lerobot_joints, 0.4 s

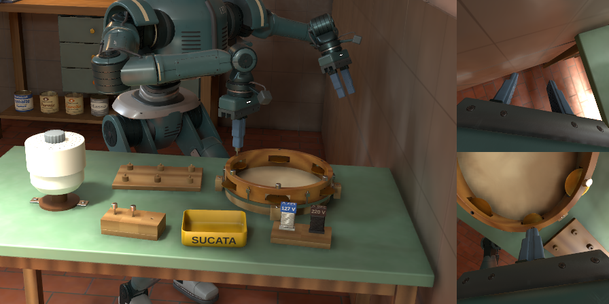R joints 80 44 -78 105 -96 97 49, 453 -185 101, 1 -2 -100, 19 -98 2, 0. L joints 47 69 -40 134 -120 94 64, 417 298 142, 47 8 -88, 19 -98 1, 55. Torso joints 259. Base. Camera 1456 -1189 612, -67 65 -35, 69 73 3
{"right_j1.pos": 80.2, "right_j2.pos": 43.7, "right_j3.pos": -78.4, "right_j4.pos": 104.5, "right_j5.pos": -96.5, "right_j6.pos": 97.0, "right_j7.pos": 49.0, "right_grip.pos": 0, "left_j1.pos": 47.3, "left_j2.pos": 69.3, "left_j3.pos": -39.9, "left_j4.pos": 133.8, "left_j5.pos": -119.8, "left_j6.pos": 94.1, "left_j7.pos": 64.1, "left_grip.pos": 50, "t1.pos": 259.2, "forward.pos": 0.0, "left.pos": 0.0, "turn_left.pos": 0.0}

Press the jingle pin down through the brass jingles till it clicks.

{"right_j1.pos": 77.9, "right_j2.pos": 43.9, "right_j3.pos": -79.6, "right_j4.pos": 104.4, "right_j5.pos": -98.6, "right_j6.pos": 94.7, "right_j7.pos": 48.6, "right_grip.pos": 0, "left_j1.pos": 47.4, "left_j2.pos": 69.1, "left_j3.pos": -40.0, "left_j4.pos": 133.6, "left_j5.pos": -119.8, "left_j6.pos": 94.3, "left_j7.pos": 64.0, "left_grip.pos": 50, "t1.pos": 258.6, "forward.pos": -0.2, "left.pos": -0.1, "turn_left.pos": 0.0}
